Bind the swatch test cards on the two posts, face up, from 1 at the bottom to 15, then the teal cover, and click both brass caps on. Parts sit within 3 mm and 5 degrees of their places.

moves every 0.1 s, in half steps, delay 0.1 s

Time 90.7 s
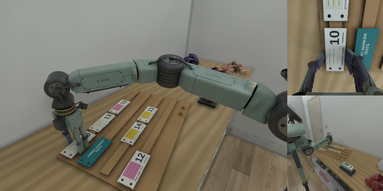C529 R433611357500600500591500458056e521548380

R500500500
hold
R500500500500500500491
R500496500
R503474503
R513450509
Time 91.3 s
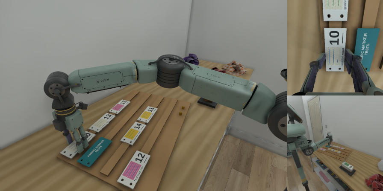C529 R433611357500600500591500458055e521547380

R545444525500502500500
R577454542
R597470556498504499500
R602478559498504499500
R602482559500504497500e594484575
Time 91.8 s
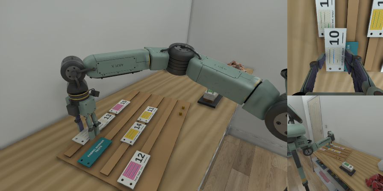C529 R449600367499600500590501456055e538538397

R605484558500504497500e598486568
R604484560498506496500
R602482559
R607482560498504499500
R604484557498504499500
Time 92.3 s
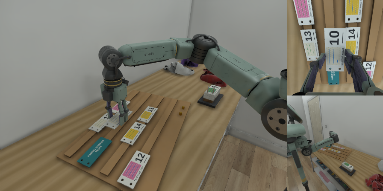C529 R473595380500600500588501453055e558534410

R606482561500504497500
R604482560500504497500
R607482560498504499500e616496518
R605482558500504500500e614502511
R604484560501504498500
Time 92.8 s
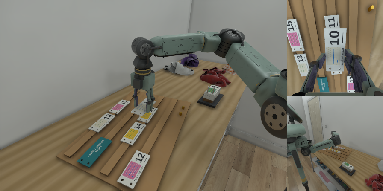C529 R502590396499600500586501450055e593531417

R604484560500504497500
R604482560498504499500
R605482558498504499500
R607482560498504499500
R605484558500504497500e597512473
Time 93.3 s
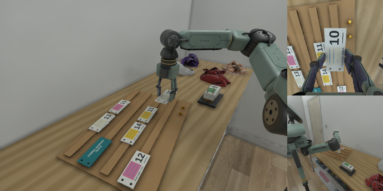C529 R529586411499600500585500447055e622532414

R601486557501504498500e591518470
R604486560501506498500
R602490559
R604494560500504500500
R604498560500504500500
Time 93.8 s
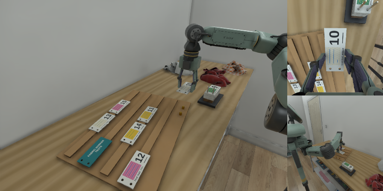C529 R553583425500600500583500444055e640535406

R607500560500504497500
R602504559500504497500
R602508559501504498500e547490454
R602512559500504500500e545490454
R598510555501504498500
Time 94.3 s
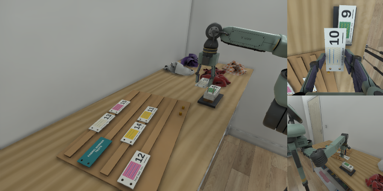C529 R579583440500600499581500441055e656538395

R579512543501504498500
R555510531
R527504515
R509500505
R499500502
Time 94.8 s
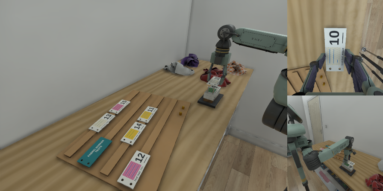C529 R597586450500600500579500439055e662539389

hold
R498500499
R494502492
R489506488502500501500
R492512491
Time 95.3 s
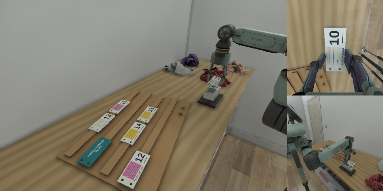C529 R596586449500600500579500439055e662539389

R498518496
R500528500
R500536500
R500540500
R500538500
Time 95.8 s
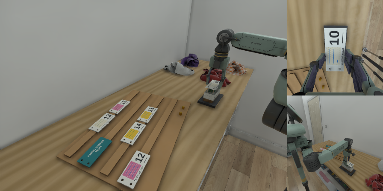C529 R596592448500600500579500439055e663541389

R498528499
R500516500500500500513
R500504500
hold
R500500500
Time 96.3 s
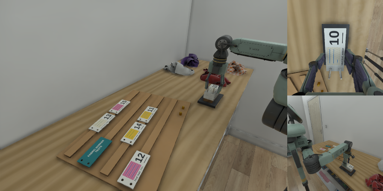C529 R596598448500600501579500439062e664544389

hold
hold
R500472500
R498442499
R487412494
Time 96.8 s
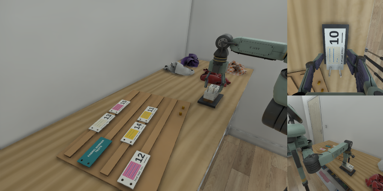C529 R596594448500600501579501439068e664544389

R469408487500498500500
R437434472500496500500
R410476460498494499500
R396512453498492499500e456496542
R393528453500492500500
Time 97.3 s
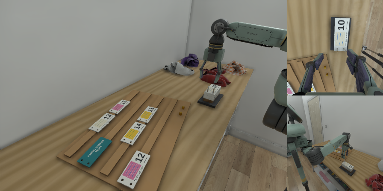C529 R582579442500600501581500442068e657533392

R394536452499494502500
R394536452499494502500
R396534453499492502500
R396534453500492500500
R394532452500492500500
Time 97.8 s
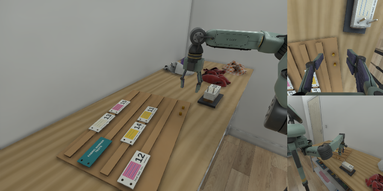C529 R552589429501600500585499447068e639533406

R391534452500494503500
R397534454500494503500e411510540
R397534454499492502500e405514537
R396534453499492502500e399514532
R393534453502494501500e396516527
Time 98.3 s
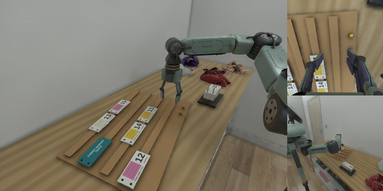C529 R527597418501600500588499452068e620534415

R397532454502494501500e397516519
R403530457499494502500
R422524465499494502500
R444518473
R472510487502498501500
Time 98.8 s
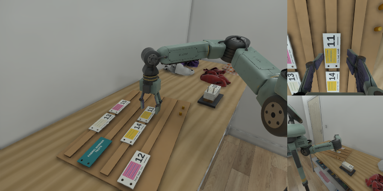C529 R504604407501600499590499457068e594538419

hold
hold
hold
R499516502
R499532502
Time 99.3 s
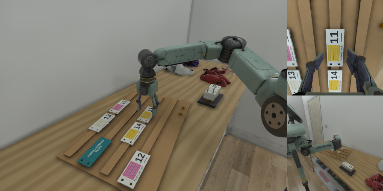C529 R501606406500600500590500457068e590539419

R500534500
R500520500500498500481
R500508500
R500504500
hold
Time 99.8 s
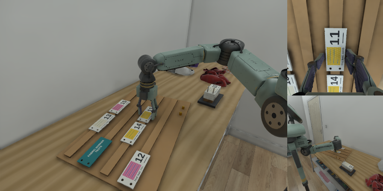C529 R501611406500600500591500458056e590541420

hold
hold
R500500500500500500491
hold
hold
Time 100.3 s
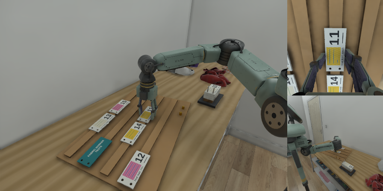C529 R501611406500600500591500458055e590541420

R504476501
R512452505500502500500
R537438518500504500500
R568446532500504500500
R590458543500506500500
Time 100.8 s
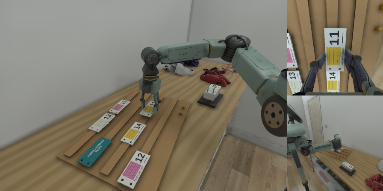C529 R509601409500600500590500456055e599536419

R599466545500506500500
R599472545498506499500e597496482
R599472545498506499500e595500478
R597472546498508499500
R599472548501508498500
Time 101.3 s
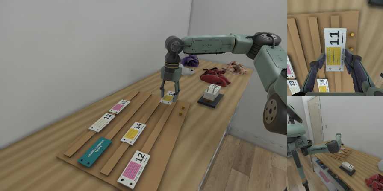C529 R531593420499600500588501452055e620534415

R600472546500508497500
R599472545498506499500
R600472546500506500500
R600472546500506500500
R600474546501508498500e561508460
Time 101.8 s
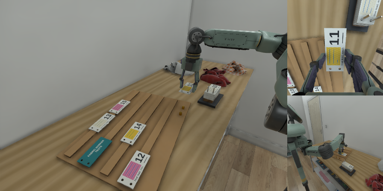C529 R559585433499600500584501446055e645533403

R602478547500508497500e555508460
R602488547500506497500
R599496548500506500500
R599506548500508500500
R596514545501508498500
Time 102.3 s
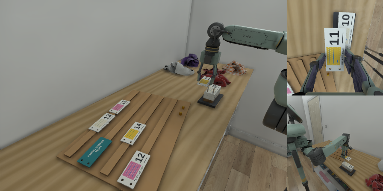C529 R583583443499600500581500442055e656535395

R576516534
R553514524501502498500
R524508512
R507504504
hold
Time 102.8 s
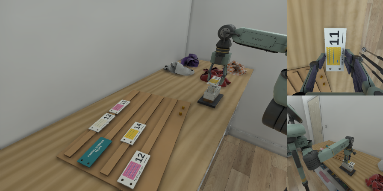C529 R597586450500600500579500439055e662538389

hold
R492502494
R489506488
R491512489
R498518496
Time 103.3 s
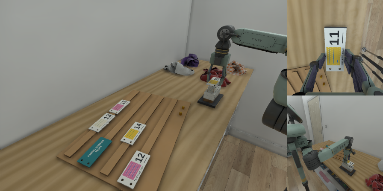C529 R596587448500600500579500439055e663539389

R500526500
R500532500
R498534499
R500534500
R500526500
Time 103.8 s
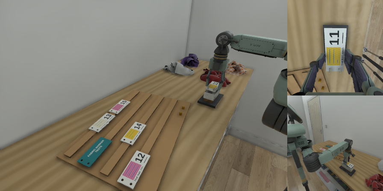C529 R596594448500600500579500439055e663541389

R500516500500500500513
hold
hold
hold
hold
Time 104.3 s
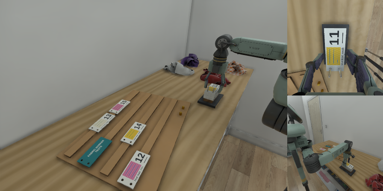C529 R596597448500600500579500439068e664543389

hold
R500474500
R498446499
R488420487e490466499
R473416469
R452436448500498500500
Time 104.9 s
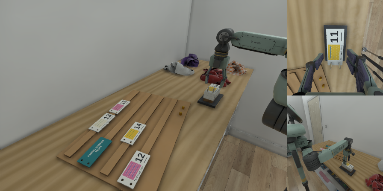C529 R594585447500600500579500439068e662537389

R436466430500496500500
R425488418500494500500
R422496415
R421502414497496500500
R422506415497496500500
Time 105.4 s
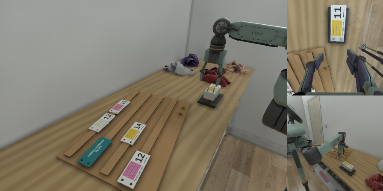C529 R577578428500600501581500442068e657530391

R421510414499494502500e464488530
R422512412499494502500
R422516415e450488537
R424518417499496502500e439508550
R422520415499494502500e429512555
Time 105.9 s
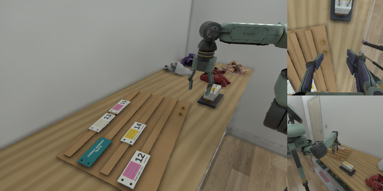C529 R558581406501600501583500445068e645527400

R424520417e423496547
R424524417499496502500e409502548
R424526417499496502500e401514552
R425528418499494502500e394508544
R424528417e387490530
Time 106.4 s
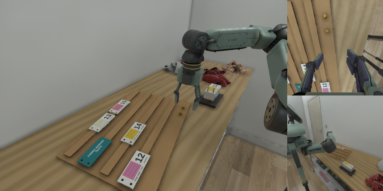C529 R540586387500600501585500448068e627528410

R425528418499496502500
R424528417499496502500e376488513
R424528419499494502500e369518515
R425528418e367526508
R425530418499496502500e370514492
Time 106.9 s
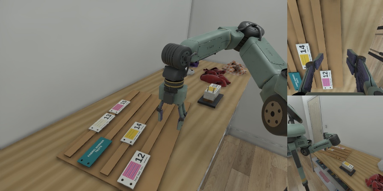C529 R519594364500600500588500452068e589528416

R424528419500496500500e375500477
R425528418500494500500e377502469
R424528419e384508464
R426528421500496503500
R430526425500496503500
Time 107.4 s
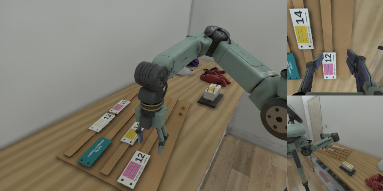C529 R502600345501600500589499455068e563528410

R443520438499496502500
R461514459499498502500
R480506480
R492502494
hold
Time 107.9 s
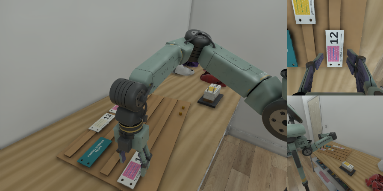C529 R489605331501600500590500457068e545530400

hold
hold
hold
R500518500
R500534500500498500500
R501534498
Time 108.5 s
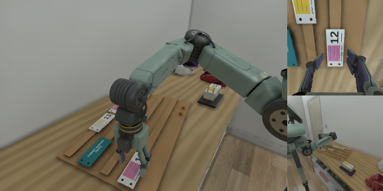C529 R489606331500600500590500457068e545531401

R500520500500500500481
R500508500
R500504500
hold
hold
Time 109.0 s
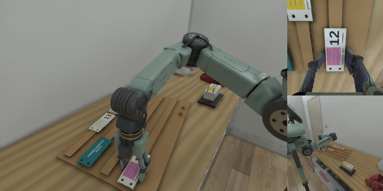C529 R489611331500600500591500458057e544533401

hold
hold
R500502500500500500491
hold
hold
R503474503
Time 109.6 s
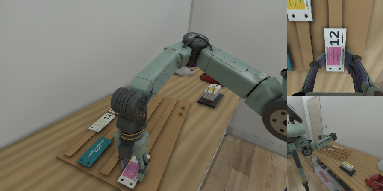C529 R489611331500600500591500458055e544533401

R509450511
R533442536500502500500
R556454564e584484546
R571466580500504500500
R578474588498506499500
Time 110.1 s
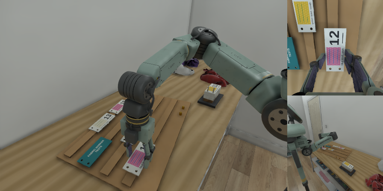C529 R495601337499600500590501457055e554528405

R579480589
R581482587501504498500
R581480587501504498500e628508525
R579480589501506498500e632514518
R579480589500506497500e631518510
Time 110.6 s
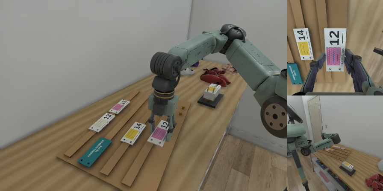C529 R517595362499600500588501453055e593529417

R579480589e630518498
R578480588501504498500e625520489
R578482588501506498500e622524481
R578480588
R578480588501504498500
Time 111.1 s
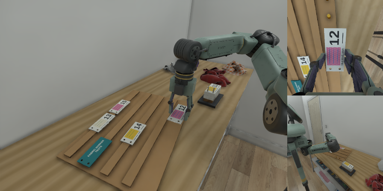C529 R537590384499600500586500449055e626535413

R579480586501504498500
R579480589500506500500
R578480588500506500500
R576482586501506498500e568494451
R579484589e563486448
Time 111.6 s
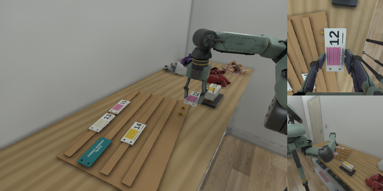C529 R555585404499600499584501446055e645539405

R581486590501504498500e550496456
R579492589501504498500e544494458
R578498588501506498500e535482459
R579502589501506498500e529490467
R578504588
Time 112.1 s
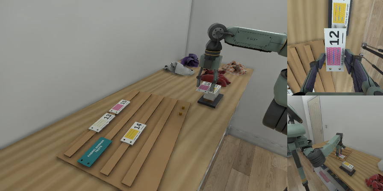C529 R578582429500600499581500442055e660536391

R578510588501504498500
R573514584501506498500
R559514566
R542512546
R520506525
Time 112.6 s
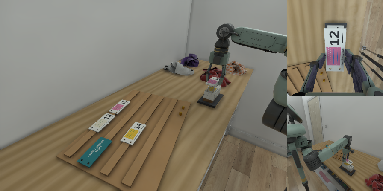C529 R595585447500600499579500439055e662539390

hold
hold
R498500499500502500500
hold
hold
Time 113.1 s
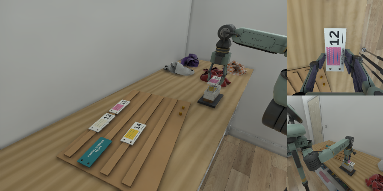C529 R597585450500600500579500439055e662540390

R494504492
R490508487
R491514489502500501500
R497518497
R498524499
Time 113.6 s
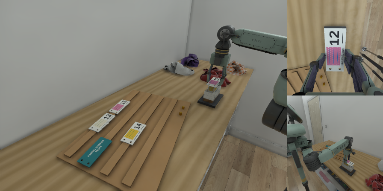C529 R596587448500600500579500438055e663541389

R500528500
R500530500
R500532500
R500524500
R500512500501500498513
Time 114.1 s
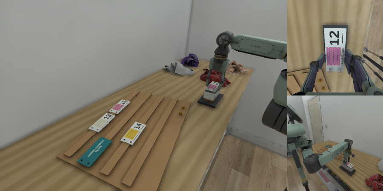C529 R596595448499600500579501438055e664545389

hold
hold
hold
hold
hold
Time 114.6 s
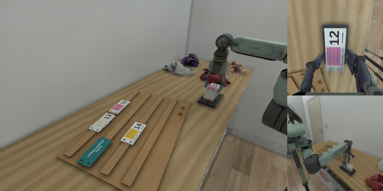C529 R596596448500600501579501438068e664545389

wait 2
R500476500
R496448499
R480424493500498500500
R459422483
R431450473500496500500e467474527
